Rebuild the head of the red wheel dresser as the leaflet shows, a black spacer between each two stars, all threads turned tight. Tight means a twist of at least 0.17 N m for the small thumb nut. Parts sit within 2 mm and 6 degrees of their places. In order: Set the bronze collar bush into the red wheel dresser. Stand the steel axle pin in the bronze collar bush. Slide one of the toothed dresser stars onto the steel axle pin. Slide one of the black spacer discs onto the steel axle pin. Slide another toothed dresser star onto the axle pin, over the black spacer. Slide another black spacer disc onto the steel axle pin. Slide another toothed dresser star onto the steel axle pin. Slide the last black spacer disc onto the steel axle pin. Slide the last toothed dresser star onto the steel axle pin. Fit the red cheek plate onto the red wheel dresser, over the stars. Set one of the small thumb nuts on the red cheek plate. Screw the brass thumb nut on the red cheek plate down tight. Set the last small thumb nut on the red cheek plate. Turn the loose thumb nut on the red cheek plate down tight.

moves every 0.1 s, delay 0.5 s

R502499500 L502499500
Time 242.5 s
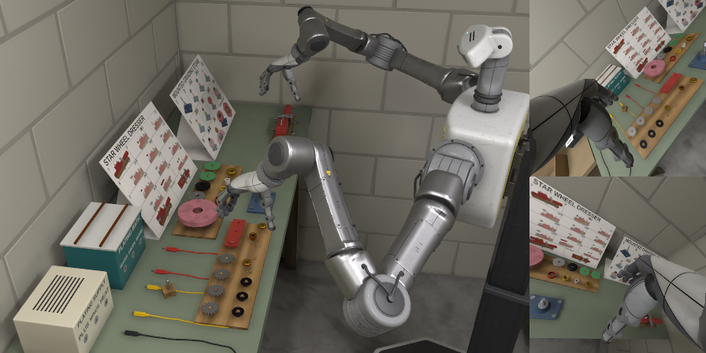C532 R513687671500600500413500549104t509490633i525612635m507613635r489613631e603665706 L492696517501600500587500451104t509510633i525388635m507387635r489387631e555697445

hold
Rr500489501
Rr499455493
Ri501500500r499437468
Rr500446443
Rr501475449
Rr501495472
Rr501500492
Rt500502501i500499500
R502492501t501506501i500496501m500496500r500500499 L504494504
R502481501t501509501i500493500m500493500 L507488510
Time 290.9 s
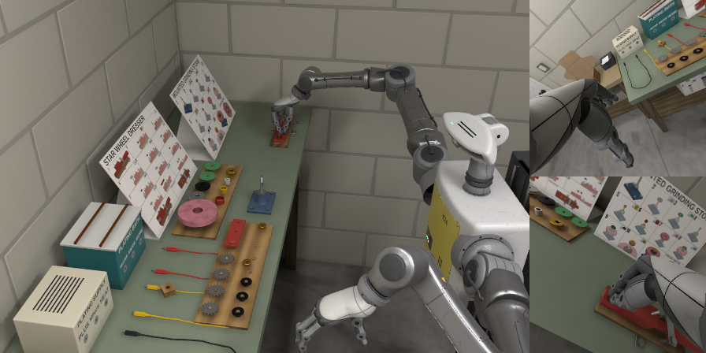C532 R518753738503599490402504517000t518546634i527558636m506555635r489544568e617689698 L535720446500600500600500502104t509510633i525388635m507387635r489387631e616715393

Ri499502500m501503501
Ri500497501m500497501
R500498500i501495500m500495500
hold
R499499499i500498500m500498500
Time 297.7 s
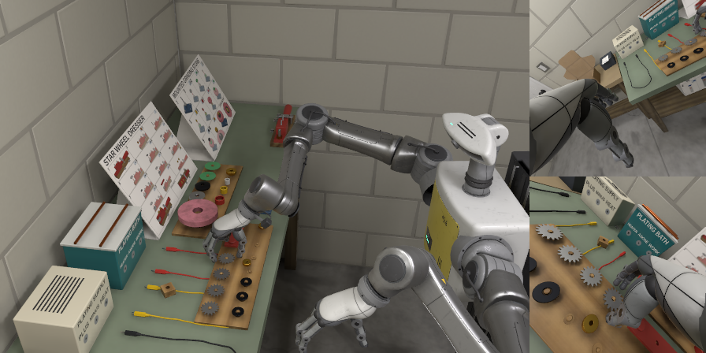C532 R473763561497600500401497490056t513515634i526586636m507587636r489544572e538700645 L535721446500600501600500502104t509510633i525388635m507387635r489387631e616715393

R501499501
R501498501t500500499
R501497501
hold
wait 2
Rt500500501
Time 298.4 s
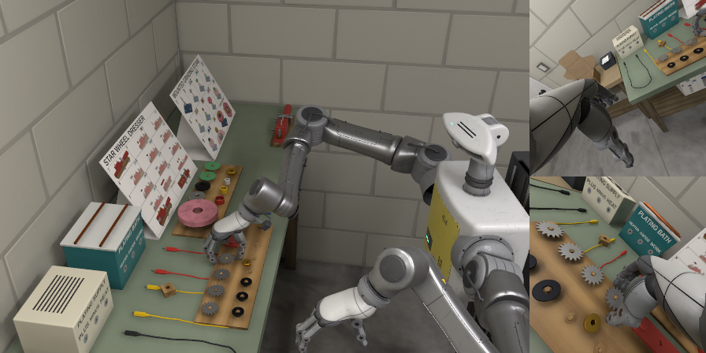C532 R473764561498600500401498490055t513515634i526586636m507587636r489544572e538701645 L535721446500600501600500502104t509510633i525388635m507387635r489387631e616715393

hold
R501499502
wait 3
R501500501
Rt500502500i500498500m500498500
Rt501505500i500495500m500494500
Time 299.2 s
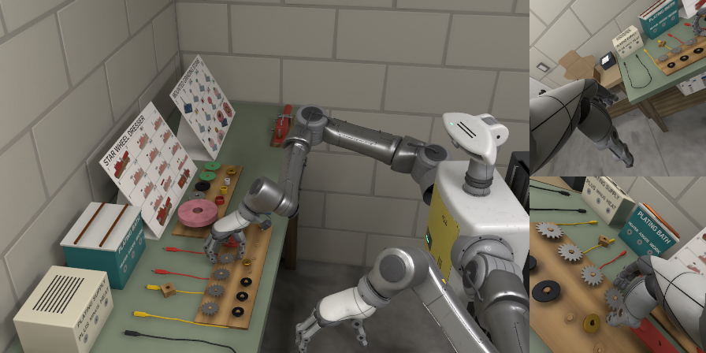C532 R473764561497600500401497490055t513515634i526586636m507587636r489544572e538701645 L535721446500600501600500502104t509510633i525388635m507387635r489387631e616715393

Ri500495500
Rt501505500i500494500m500494500
Rt501504500i500494500m500494500
Rt501504500i500494500m500494500
Rt500500499i500500499m500497500
Rt500506499i499497499m500499499r500500499
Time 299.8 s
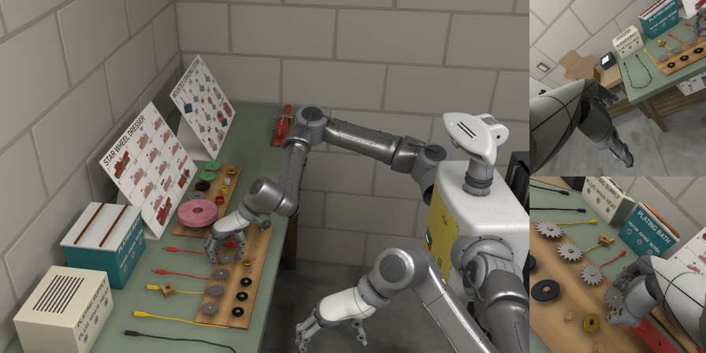C532 R473764561497600500401497490049t513518634i526583636m507583636r489544572e538701645 L535721446500600501600500502104t509510633i525388635m507387635r489387631e616715393

Rt501511498i499496499m500497498r500500497
Rt501514498i499493499m500495498
Rt501513498r500500497
Rt501512498r500500497
Rt501512498r500500497
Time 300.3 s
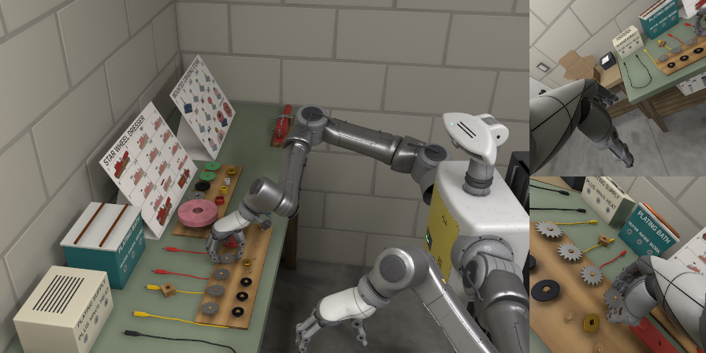C532 R473764561497600500401497490043t513519634i526579636m507578636r489544572e538701645 L535721446500600501600500502104t509510633i525388635m507387635r489387631e616715393

Rt501512498r500500497
Rt501512498r500501497
R501498501t501512498r500501497
R501490502t501512498r500501497
R502479504t500512498r500501497
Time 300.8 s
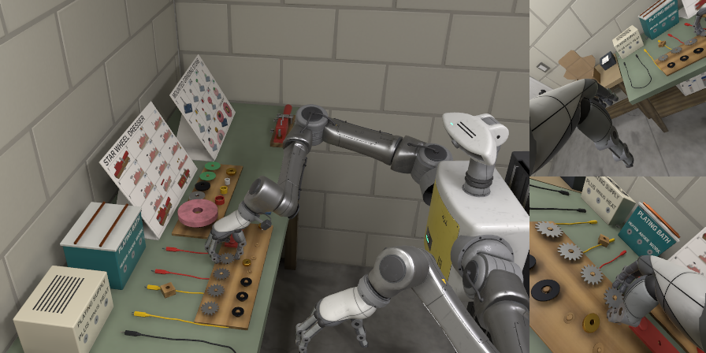C532 R473764561497600500401497490041t514521634i526579635m507578635r489544567e538701645 L535721446500600501600500502104t509510633i525388635m507387635r489387631e616715393

R504468510t500512498
R505462517t500512498r500501498e512477513
R506458525t500512498r500501499e516475518
R506457532t500512498e519478522
R505465540500501500500t500512498e522482526
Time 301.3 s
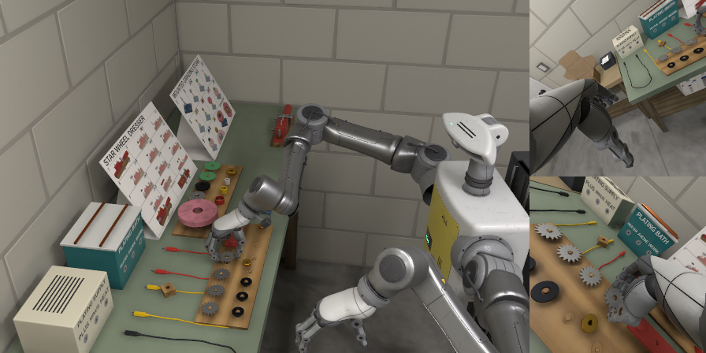C532 R473761562497600500401497490041t514521634i526579635m507578635r489545562e538700645 L535721446500600501600500502104t509510633i525388635m507387635r489387631e616715393

R504474546t500512498e525487529
R504485552500502499500t500512498e526493530
R503492555500503499500t500512498
R502497556500503499500t500512498
R503499555500503499500t500512498
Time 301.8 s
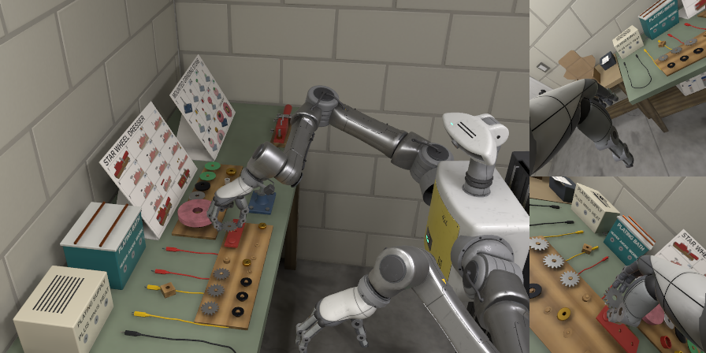C532 R475741574497600500401497490041t514521634i526579635m507578635r489546560e545689654 L535721446500600501600500502104t509510633i525388635m507387635r489387631e616715393

R503499556500503499500t500512498
R503499555500503499500t500512498e526500521
R504499555501503499500t500512498e526499519
R505499555501503499500t500512498e526501518
R507499555500503499500t500512498e526502517
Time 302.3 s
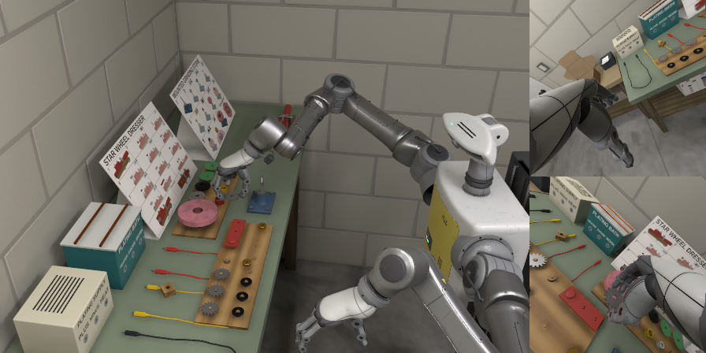C532 R476736605498600500400498495041t514521634i526579635m507578635r489547560e563686674 L535721446500600501600500502104t509510633i525388635m507387635r489387631e616715393

R508499554500503500500t500512498e526500515
R510499554500503500500t500512498
R511499553t500512498
R513499553500502499500t500512498
R514499553500503500500t500512498
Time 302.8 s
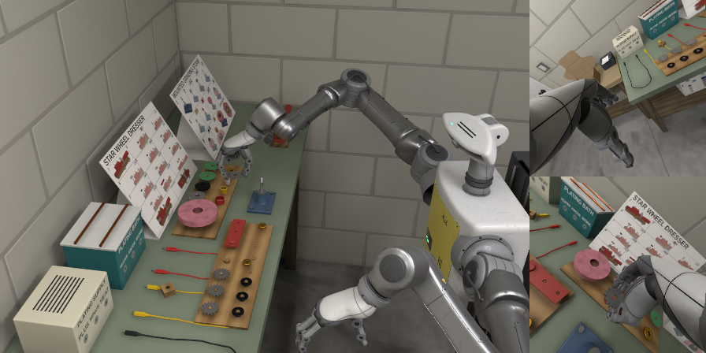C532 R477736631499600500400499499041t514521634i526579635m507578635r489547560e575686683 L535721446500600501600500502104t509510633i525388635m507387635r489387631e616715393

R516499553500503500500t500512498
R517499552500503500500t500512498
R518499552t500512498
R519499551501502500500t500512498
R521499551500503501500t500512498
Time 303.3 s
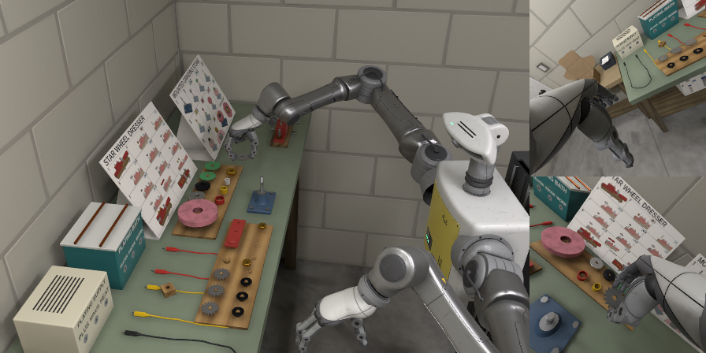C532 R482736660500600499400500504041t514521634i526579635m507578635r489547560e590687691 L535721446500600501600500502104t509510633i525388635m507387635r489387631e616715393

R522499550500503501500t500512498
R522499550t500512498
R522499550500502500500t500512498
R522499549500503500500t500512498
R523499549t500512498
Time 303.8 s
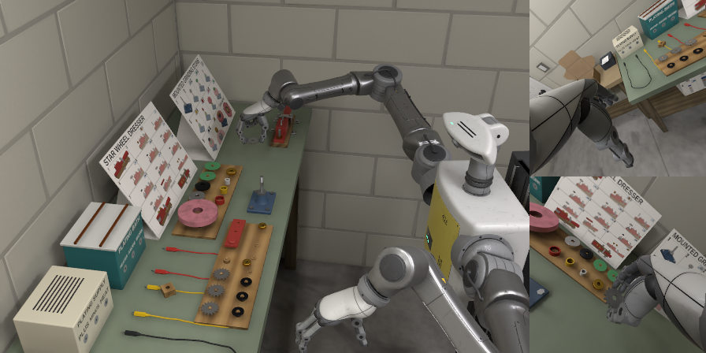C532 R491736688500600499400500508041t514521634i526579635m507578635r489547560e604688696 L535720446500600500600500502104t509510633i525388635m507387635r489387631e616715393

R523499550500502500500t499512498
R522499550500503500500t499512498
R521504546t499512498
R518509539501502500500t499512498
R512514525t499512498
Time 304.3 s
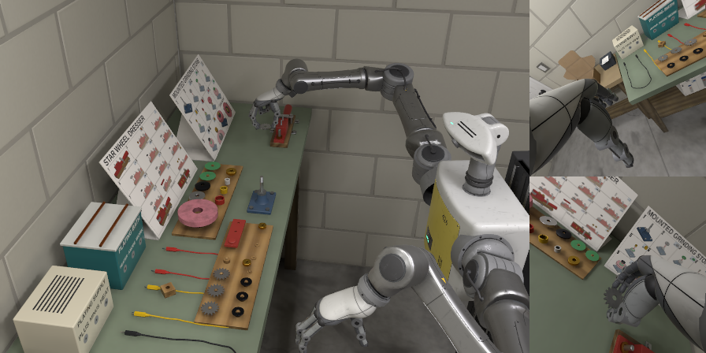C532 R502736716499600499401499512041t514521634i526579635m507578635r489547560e614688698 L535720446500600500600500502104t509510633i525388635m507387635r489387631e616715393

R506516510t499512498
R502511502t499512498
R501503499t499512498i500493499
Rt499512498
Rt499512498
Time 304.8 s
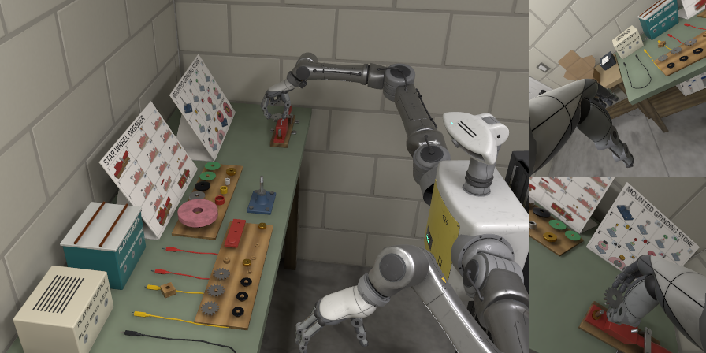C532 R512739740498600498401499516041t514521634i526579635m507578635r489547560e616688698 L535720446500600500600500502104t509510633i525388635m507387635r489387631e616715393

Rt499512498
Rt499512498
R500498498t499512498
Rt499512498
R501498498499500501500t499512498
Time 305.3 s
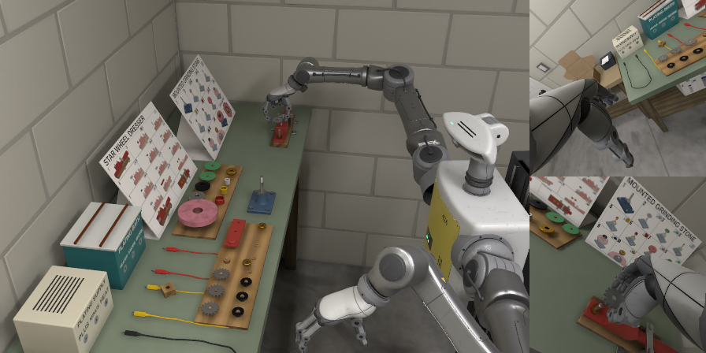C532 R513743741499600499401499516041t514521634i527579635m507577635r489547560e615689698 L535720446500600500600500502104t509510633i525388635m507387635r489387631e616715393

Rt499512498
R501498499500500500500t499512498
Rt499512498
R503502498t499512498
R506509495t499512498
R508514494t500512498
R506516495t500512498
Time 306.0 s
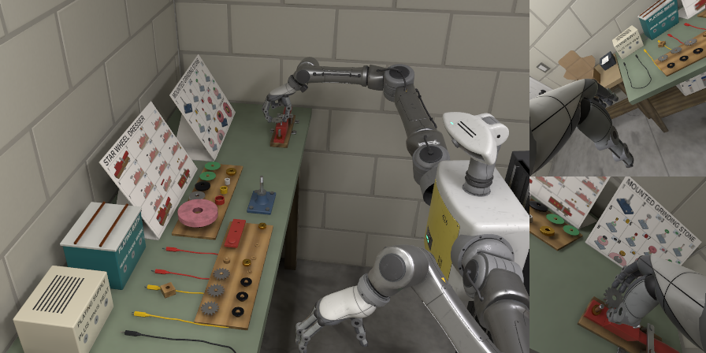C532 R512743741498600498401498516041t514521634i527579635m507577635r489547560e616689698 L535720446500600500600500502104t509510633i525388635m507387635r489387631e616715393

R504513497t500512498
R502509498t500512498
R501505499t500512498
R501503499t500512498i498493499
R501502500t500512498
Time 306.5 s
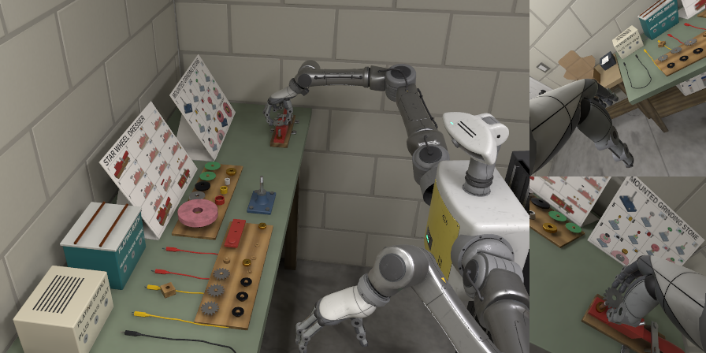C532 R514747739498600498401499516041t514521634i527579635m507577635r489547560e618689698 L535720446500600500600500502104t509510633i525388635m507387635r489387631e616715393

Rt500512498
Rt500512498
R501498499t500512498
Rt500512498
R502502499t500512498
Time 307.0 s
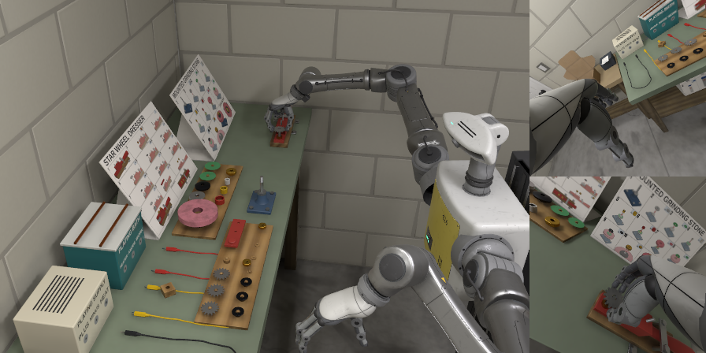C532 R515752739498600498401499516041t514521634i526579636m507577635r489547560e618689699 L535720446500600500600500502104t509510633i525388635m507387635r489387631e616715393

R502508499t500512498
R501512499t500512498
R501513498t500512498
R501510498t500512498
R501504499t499512498
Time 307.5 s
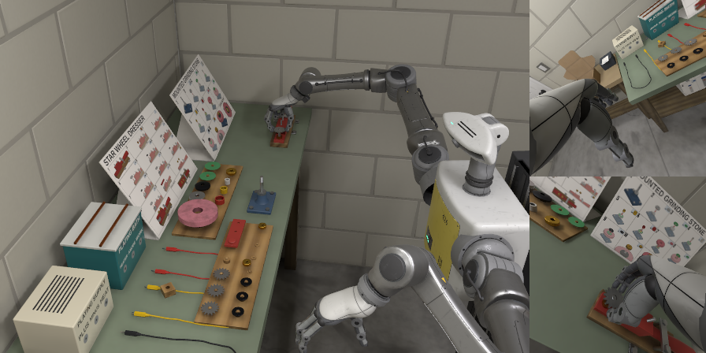C532 R515752739498600498401498516041t514521634i526579636m507577635r489547560e618689699 L535720446500600500600500502104t509510633i525388635m507387635r489387631e616715393

Rt499512498
Rt499512498
Rt499512498
R501499499t500506499i500496499m500498499
Rt500501500i500499500m500499500
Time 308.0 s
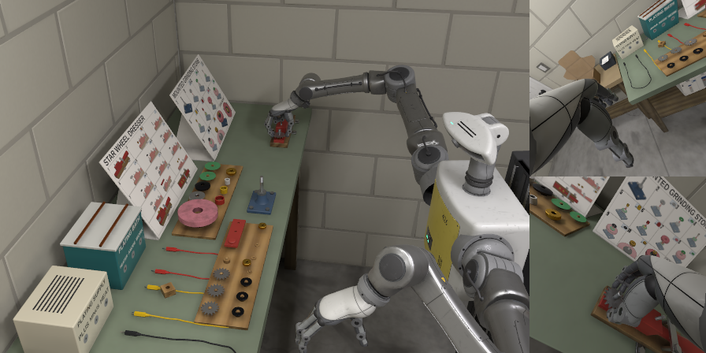C532 R515759739498600498401499516041t514521634i526579636m507577635r489547560e618690699 L535720446500600500600500502104t509510633i525388635m507387635r489387631e616715393

Rt500499500i500501500m500501500
hold
Rt500499500i500501500m500501500
Ri500502500m500502500
Rt499495500i500505500m500505500
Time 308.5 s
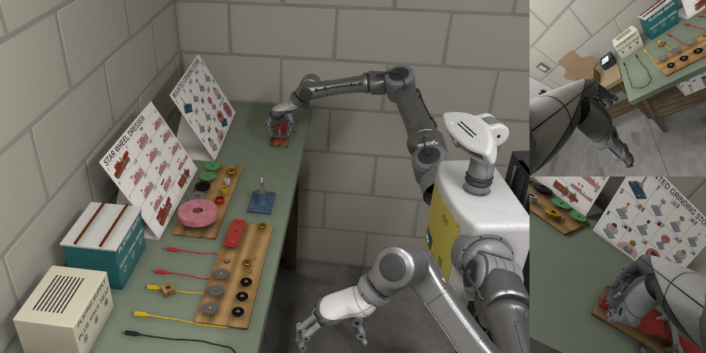C532 R515759739498600498401499516041t514521634i526579636m507577635r489547560e617690699 L535720446500600500600500502104t509510633i525388635m507387635r489387631e616715393

Ri500505500m500506500r500498505
Rt500497500r501497507
Rr500498508
Rt500501500r500499506
Rr500500504
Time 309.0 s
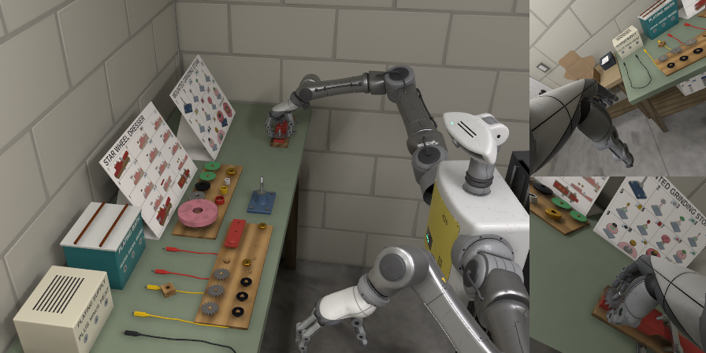C532 R515759739498600498401499516045t513519634i526581636m507579635r489547560e618690699 L535720446500600500600500502104t509510633i525388635m507387635r489387631e616715393

hold
Rr500500501
Rr500500501
R501493500
R501482500
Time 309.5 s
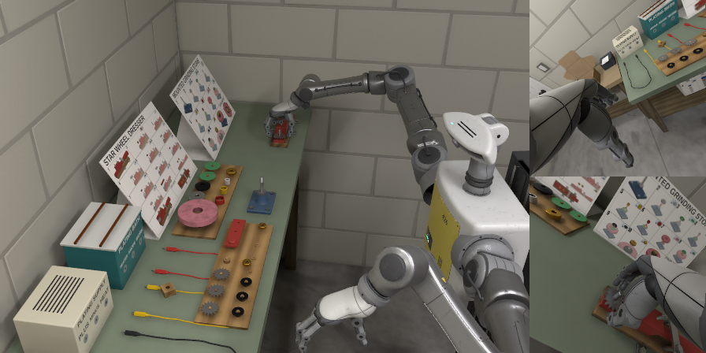C532 R515759739498600498401499516054t513515634i526585636m507585635r489544569e618690699 L535720446500600500600500502104t509510633i525388635m507387635r489387631e616715393

R501469499t501504500i500496500m500496500
R501459497t501505500i500495500m500495500
R499457488t501505500i500494500m500495500
R494462474t500501500i500499500m499500500
R489473460t500504499i499497499m500498499r500500499
R485485452t500501500i500499500m500498500r500499500
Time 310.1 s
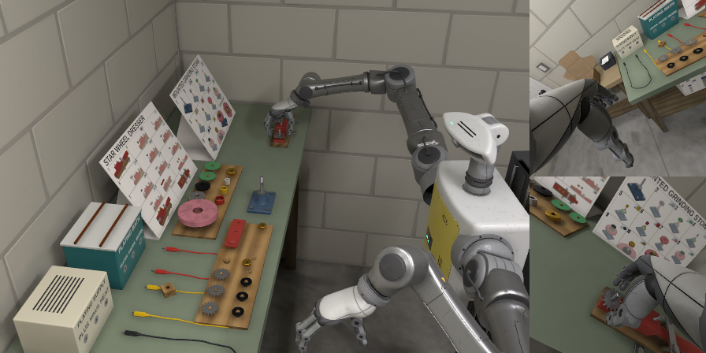C532 R515756739498600498401499516053t513516634i526585636m507585635r489544571e618690699 L535720446500600500600500502104t509510633i525388635m507387635r489387631e616715393

R483493448m500499500r500499500
R483498447t500504500i500497500m500498500r500500499
R483499447500500500500t500501500i500499500m499500500r500501500
R483499447m500499500
R483499446i500501500r500500501
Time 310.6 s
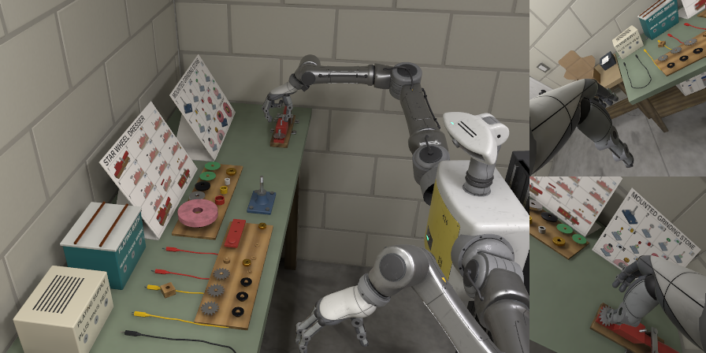C532 R512737729498600499401498516044t514521634i526580636m507581635r489544571e621687698 L535720446500600500600500502104t509510633i525388635m507387635r489387631e616715393

R483499447i500501500
R483499446500499499500e475503498
R484499446m500501500e471501496
R484499446
R486500446500500500500
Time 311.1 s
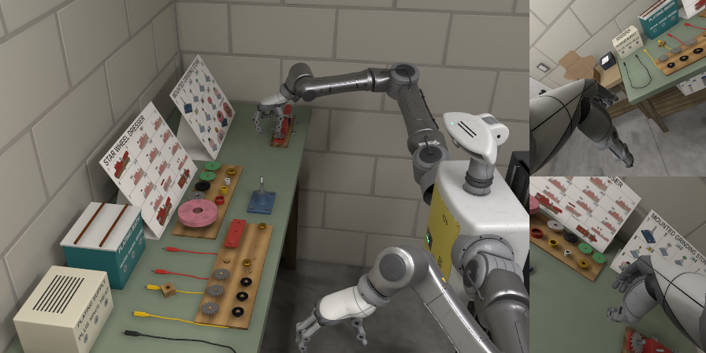C532 R503735700499600499401499516038t514523634i526577635m506578635r489544571e618687698 L535720446500600500600500502104t509510633i525388635m507387635r489387631e616715393

R488499446
R489499446
R490499446
R491499445e463501486
R492499445e462500483
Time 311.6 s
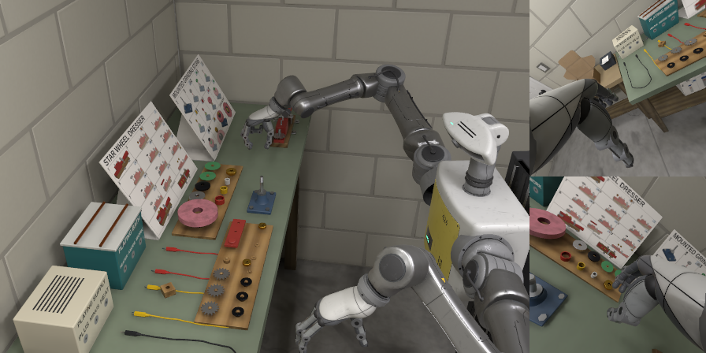C532 R494735672499600500401500516040t514523634i526578635m507579635r489543571e604689696 L535721446500600500600500502104t509510633i525388635m507387635r489387631e616715393

R494499445e461500480
R495499445e462502479
R496500445e462500476
R497500445
R498499445
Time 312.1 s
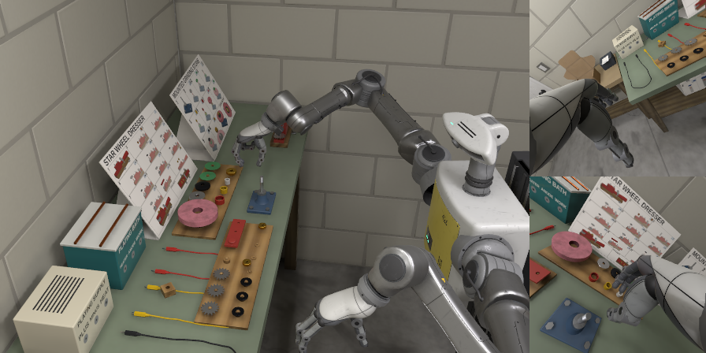C532 R488735642500600500401500516040t514523634i526578635m507579635r489543571e587690691 L535720446500600500600500502104t509510633i525388635m507387635r489387631e616715393

R500499445
R501499445
R501499445e467497462
R502499445e469496460
R503499445500500500500e471496458
